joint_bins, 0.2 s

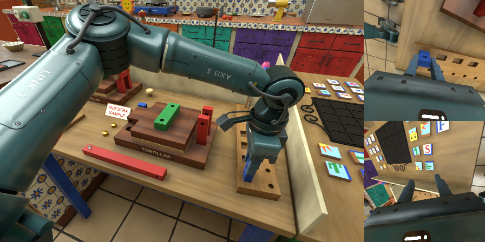R joints 116 68 -89 122 -96 92 139, 447 -299 230, 51 -9 -85, -86 -8 -51, 52. L joints 110 7 -108 91 -70 75 -5, 422 -38 81, 0 -1 -100, 99 12 0, 30. Torso joints 244. Base. Head 20 38. Camera 111 29 425, 74 27 -61, 34 -94 0

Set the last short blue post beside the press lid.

128 128 128 128 128 128 128 121 128 128 128 128 128 128 128 1 128 128 128 128 128 128
